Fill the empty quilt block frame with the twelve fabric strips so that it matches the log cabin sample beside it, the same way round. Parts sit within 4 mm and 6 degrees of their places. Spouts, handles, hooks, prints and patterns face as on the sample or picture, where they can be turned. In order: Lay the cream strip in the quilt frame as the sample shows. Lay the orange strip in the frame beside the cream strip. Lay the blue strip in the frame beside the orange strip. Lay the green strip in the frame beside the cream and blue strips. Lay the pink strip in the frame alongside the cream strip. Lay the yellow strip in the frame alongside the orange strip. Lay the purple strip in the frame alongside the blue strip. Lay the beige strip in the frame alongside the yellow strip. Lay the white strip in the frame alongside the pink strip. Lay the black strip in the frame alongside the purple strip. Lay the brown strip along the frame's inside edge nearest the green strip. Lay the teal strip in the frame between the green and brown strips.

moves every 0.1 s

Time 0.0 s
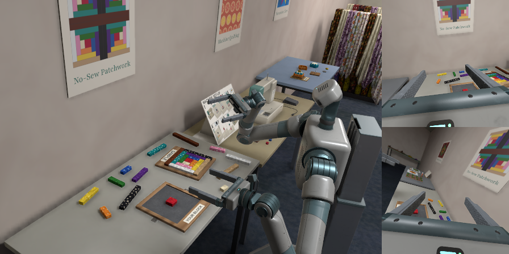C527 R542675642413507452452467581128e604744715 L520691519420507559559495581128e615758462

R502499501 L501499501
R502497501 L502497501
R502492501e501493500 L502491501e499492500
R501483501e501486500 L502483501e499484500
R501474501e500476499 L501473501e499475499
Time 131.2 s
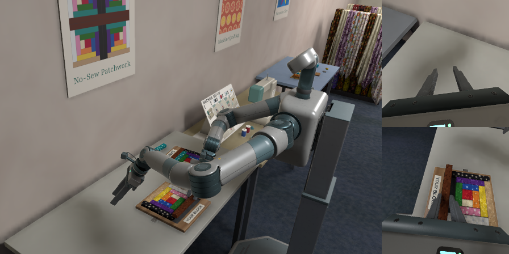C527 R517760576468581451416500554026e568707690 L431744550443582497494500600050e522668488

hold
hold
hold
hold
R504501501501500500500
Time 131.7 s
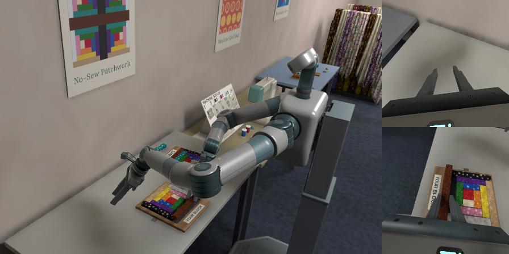C527 R517761576468581450416500554026e568708689 L431744550443582497494500600050e522668488

R505503502502500499500
R505507501
R503509501502500499500
R502509501
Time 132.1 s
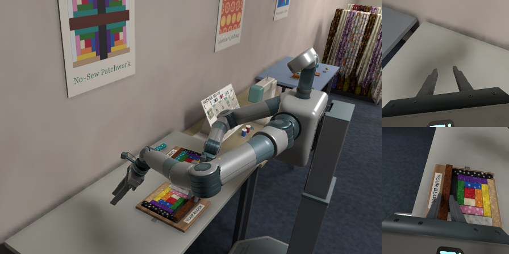C527 R518763577469582452416500554026e568708689 L431744550443582497494500600050e522668488

R500507501
R500505500
R499504498
R500504498
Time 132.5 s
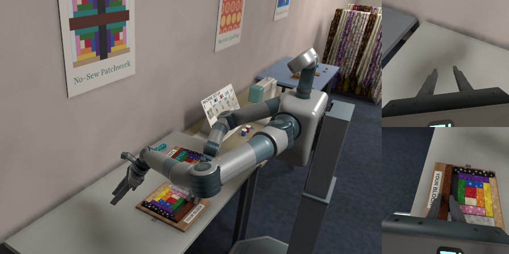C527 R518765577469583453416500554026e568709688 L431744550443582497494500600050e522668488

R500505499499500501500
R501504500498500502500
R502503500
R502502500
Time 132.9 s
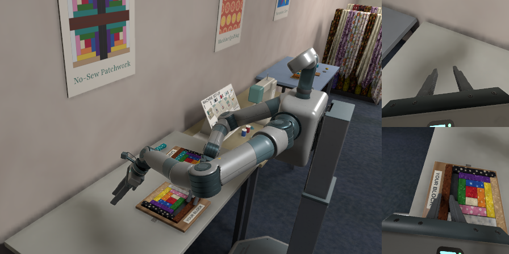C527 R518767576468582452416500554026e570711688 L431744551443582497494500600050e522668488

R502501500499500501500
hold
hold
hold
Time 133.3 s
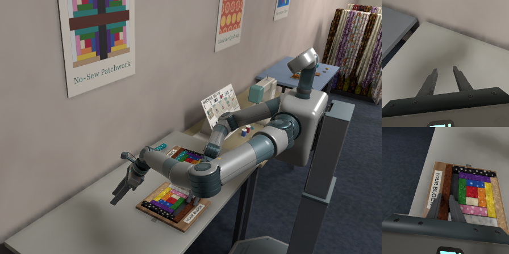C527 R518768576468581451416499554026e570711689 L431744550443582497494500600050e522668488

R501499500500500500510
R501499500500500500508
hold
hold
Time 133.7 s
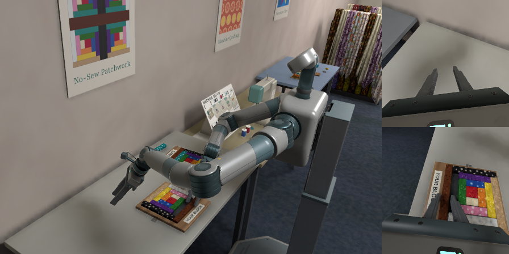C527 R518768576468581451416500554034e570711689 L431744550443582497494500600050e522668488

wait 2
R501491501
R500483504
R497476515
R493475529500501500511
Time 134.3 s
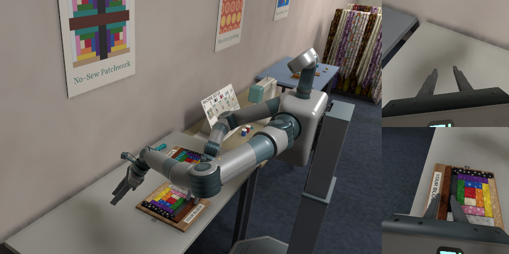C527 R517764577468581451416500554034e569709690 L431744550443582497494500600050e522668488

R487478547
R484481560e508479546
R481484568499501500500e512479551
R480487571
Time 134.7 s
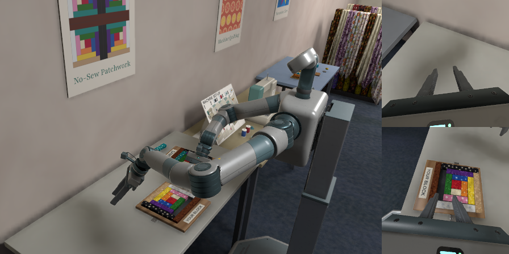C527 R512758594467581451417500555045e571703703 L431744551443582497494500600050e522668488

R480489571499501501500
R480491571
R479492572499501501500
R479494573
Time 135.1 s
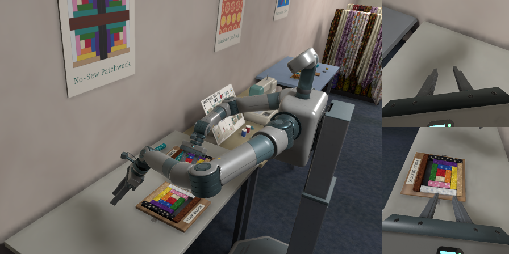C527 R505755616466580451417500556045e577699719 L431744550443582497494500600050e522668488

R479494573499501500500
R479495573
R480495572500502500500
R480496572500502501500
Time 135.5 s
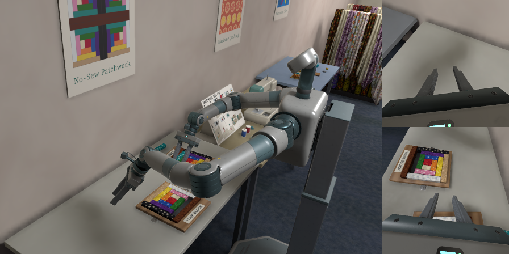C527 R497754638466580450418500557045e583695729 L431744551443582497494500600050e522668488

R480497572
R480498573499501501500
R479499573
R479500573499502500500
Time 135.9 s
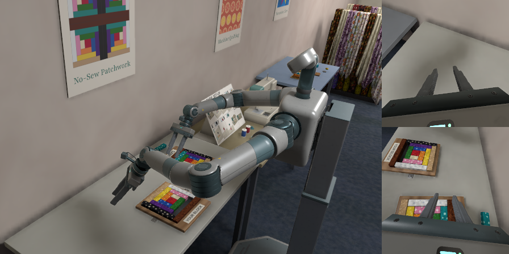C527 R490753661465579450418500558045e589694736 L431744550443582497494500600050e522668488

R479500572
R480501573500502501500
R480502572
R480504572500501501500
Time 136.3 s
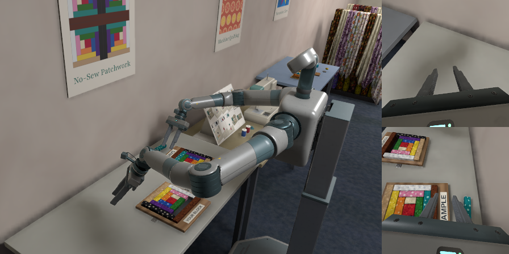C527 R482754684464579450419500559045e590693737 L431744550443582497494500600050e522668488

R481506568
R482507564500501501500
R486510553
R490513541
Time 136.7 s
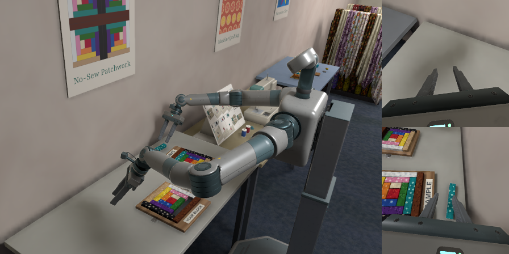C527 R476756704463578450420501559045e586693733 L431744551443582497494500600050e522668488

R495516525
R498517513
R500514504
R501510502
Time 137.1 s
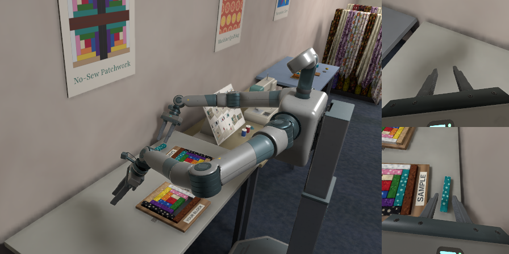C527 R474761710463578450420500559045e582694729 L431744550443582497494500600050e522668488

R502505501500501500500
hold
hold
hold
hold
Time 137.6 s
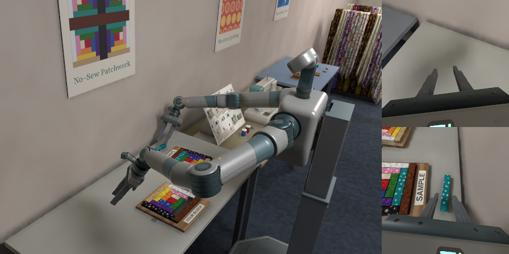C527 R474763711463578450420500560045e582694728 L431744550443582497494500600050e522668488

hold
R502498499
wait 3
R501504498
R500509497
R500514496501500500500
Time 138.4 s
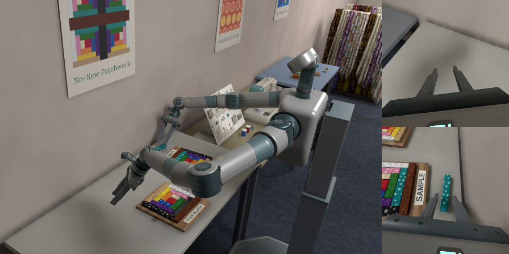C527 R474764710463578450420500560045e581695727 L431744551443582497494500600050e522668488

R500514497
R501511499
R501507500
hold
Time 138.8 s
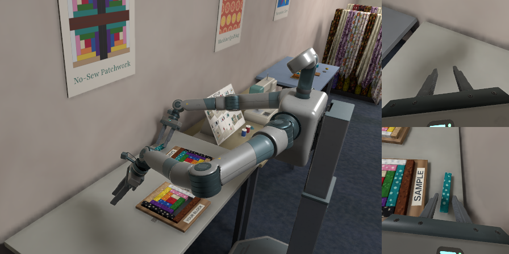C527 R473768710463579451420500560045e580696725 L431744550443582497494500600050e522668488

hold
hold
hold
R502499500500500501478
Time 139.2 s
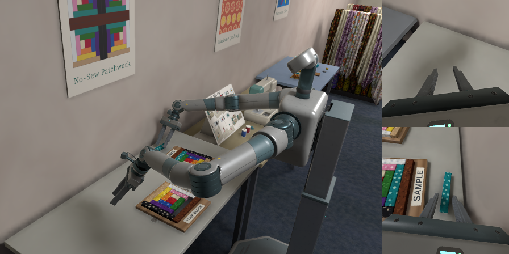C527 R473769710463579451420500560045e580696724 L431744550443582497494500600050e522668488

hold
hold
R503498500500500500495
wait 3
R502490499
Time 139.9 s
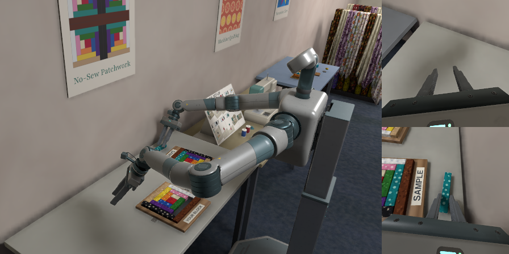C527 R473769710463579451420500560026e580697724 L431744550443582497494500600050e522668488

R502482498
R505474488
R509471476
R514473459499499500500
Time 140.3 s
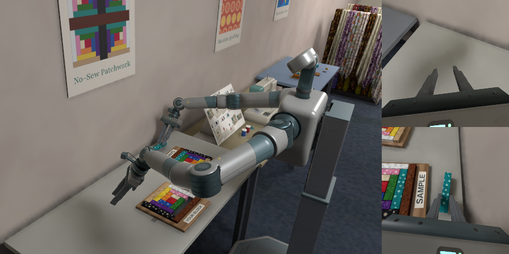C527 R474763707462579451420499560026e583695729 L431744551443582497494500600050e522668488

R518477445
R520481435499498500500
R522485431
R522487430
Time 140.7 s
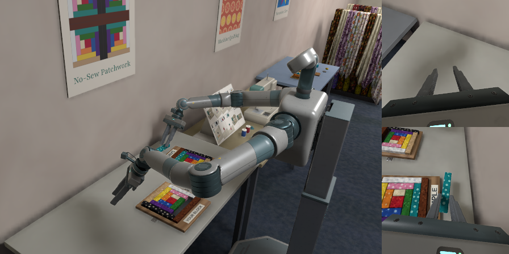C527 R479757689463579451420499560026e588694735 L431744550443582497494500600050e522668488

R522489429499498500500
R522490430e495497496
R522492430499498500500e492497493
R522493430
